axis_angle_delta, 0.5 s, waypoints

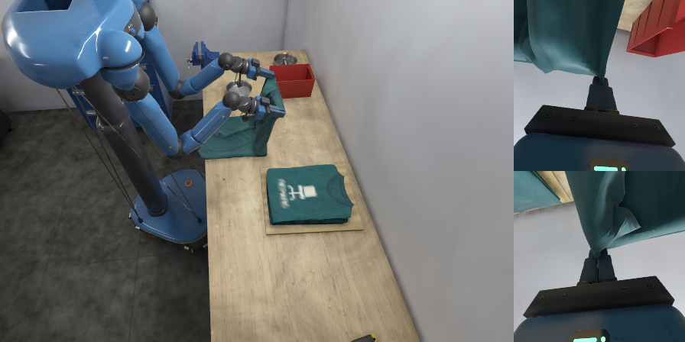R 610 -144 1144, 93 -1 -38, 1 100 0, 7. L 613 120 1145, 93 -1 -38, 2 100 0, 2. Base. Camera 344 -1028 1991, 11 57 -81, 99 -15 3

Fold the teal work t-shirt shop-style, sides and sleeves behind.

right position: 0.0 0.0 0.0; rotation: -0.90 0.25 -0.35 0.1
left position: 0.0 0.0 0.1; gripper: 0.0
base: 0.0 0.0 0.0
